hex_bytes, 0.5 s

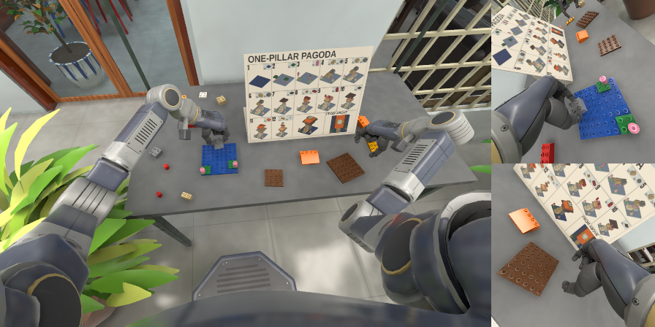R 409 582 411, -1 100 0, -47 0 88, 33, tips 15 14 124, 15 80 125, 6 44 74, -10 40 66, -22 39 60. L -97 582 436, 0 100 0, -96 0 -29, 15, tips 15 -26 124, 15 -66 125, 6 -45 63, -10 -43 56, -22 -41 51. Base. Camera 644, 0 86 51, 100 0 0

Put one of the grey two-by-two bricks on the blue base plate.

30F37484180B7F899DA8F8008008008008008008008008008008008008008008008BA82B9258057F0A40FFA800800800800800800800800800800800800800800800800800800
